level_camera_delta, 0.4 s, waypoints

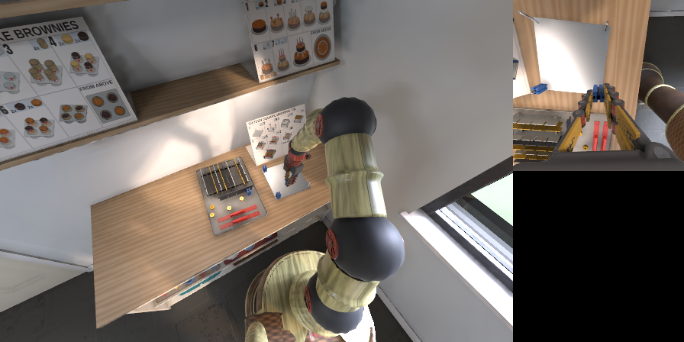R 177 884 540, -1 100 0, 49 0 -87, 21. Base. Camera 1866, 0 83 56, 100 0 0

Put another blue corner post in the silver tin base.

R646522549500516499490 B500500500
